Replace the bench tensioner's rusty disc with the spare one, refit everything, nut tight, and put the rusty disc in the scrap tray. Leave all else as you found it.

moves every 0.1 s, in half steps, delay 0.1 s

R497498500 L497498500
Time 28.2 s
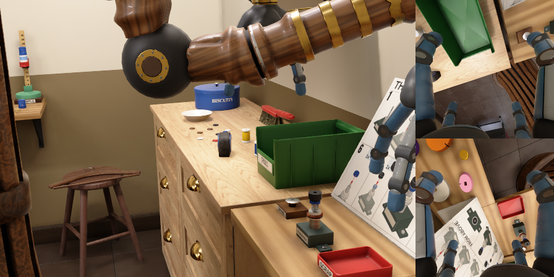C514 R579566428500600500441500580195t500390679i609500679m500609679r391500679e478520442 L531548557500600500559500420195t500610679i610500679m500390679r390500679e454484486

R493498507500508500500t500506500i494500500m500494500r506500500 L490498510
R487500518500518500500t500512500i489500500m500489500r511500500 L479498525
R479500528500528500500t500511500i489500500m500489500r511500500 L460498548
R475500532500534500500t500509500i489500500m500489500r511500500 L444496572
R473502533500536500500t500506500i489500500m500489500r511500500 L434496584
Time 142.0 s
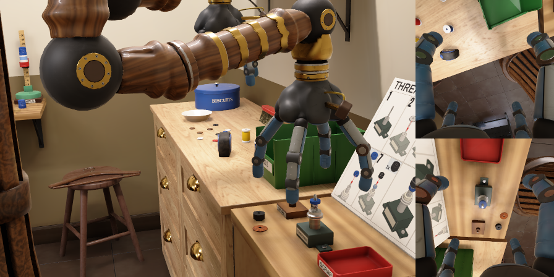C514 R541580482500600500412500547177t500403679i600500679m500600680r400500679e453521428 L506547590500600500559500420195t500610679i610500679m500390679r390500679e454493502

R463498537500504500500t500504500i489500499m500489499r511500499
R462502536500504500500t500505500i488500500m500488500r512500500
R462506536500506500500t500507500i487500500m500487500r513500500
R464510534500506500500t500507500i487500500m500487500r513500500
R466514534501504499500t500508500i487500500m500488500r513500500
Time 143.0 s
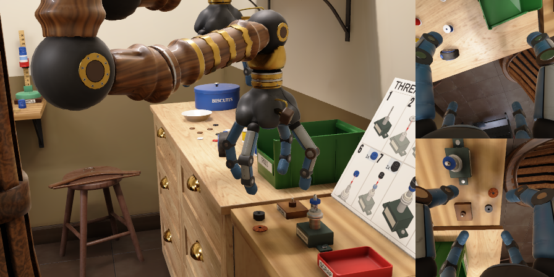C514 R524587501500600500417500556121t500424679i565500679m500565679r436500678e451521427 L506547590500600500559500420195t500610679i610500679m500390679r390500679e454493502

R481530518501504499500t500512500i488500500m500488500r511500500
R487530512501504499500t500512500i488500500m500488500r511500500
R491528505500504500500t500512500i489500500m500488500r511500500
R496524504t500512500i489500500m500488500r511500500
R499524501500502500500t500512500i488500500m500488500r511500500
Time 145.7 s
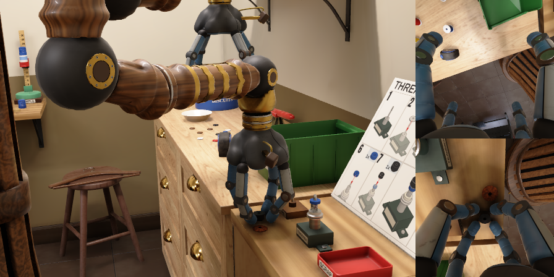C514 R520607506500600500420500560035t500472679i527500679m500527679r473500679e452521429 L506547590500600500559500420195t500610679i610500679m500390679r390500679e454493502

Rt500505500i495500500m500495500r505500500
Rt500505500i495500500m500495500r505500500
Rt500505500i495500500m500495500r505500500
Rt500505500i495500500m500495500r505500500
R497496500t500501499i498500499m500499499r502500499
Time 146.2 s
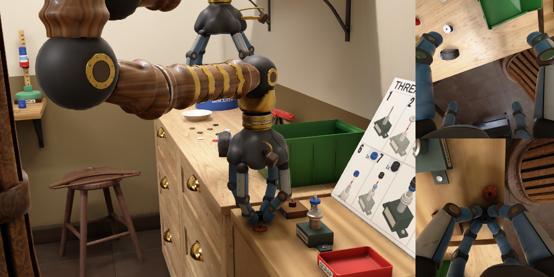C514 R520607506500600500420500560021t500480679i521500679m500521679r480500679e452521429 L506547590500600500559500420195t500610679i610500679m500390679r390500679e454493502

R497482500t500505497i493500496m500493496r507500496
R499466499500496500500t500508495i488500493m500488493r512500493
R502448496500488500500t500510494i485500491m500485492r515500491
R507438490500482500500
R516444479500474500500i486500492r514500492
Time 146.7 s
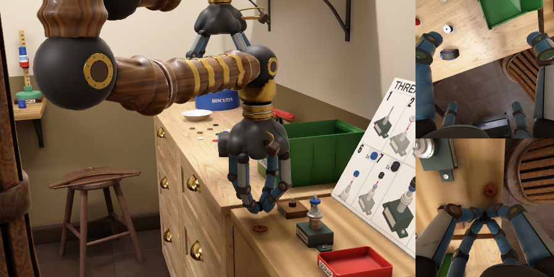C514 R521598505501600500417500556018t500482678i519500678m500520678r481500678e451521427 L506547590500600500559500420195t500610679i610500679m500390679r390500679e454493502

R525456471499468501500
R529460467499466501500
R529462467500464500500
R528466466500464500500
R529470464499466499500
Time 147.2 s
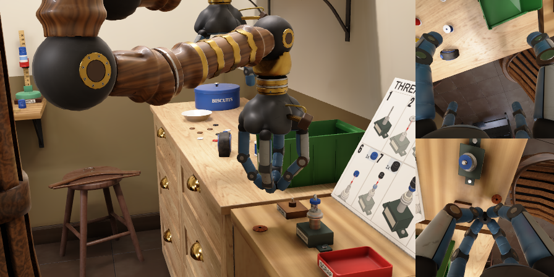C514 R528587498500600501405500531018t500482678i519500678m500520678r482500678e451521426 L506547590500600500559500420195t500610679i610500679m500390679r390500679e454493502

R532476464499466499500
R532484464500464500500
R531488463500464500500
R531492463499466499500
R532494461499466499500
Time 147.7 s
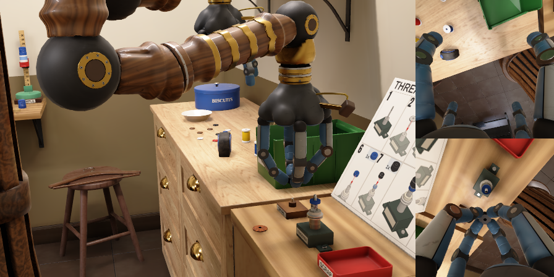C514 R537582487500600501400500497018t500482678i519500678m500520678r482500678e453521426 L506547590500600500559500420195t500610679i610500679m500390679r390500679e454493502

R529496464499468499500
R521504475499478499500
R509510486499488499500
R503506494
R499500499
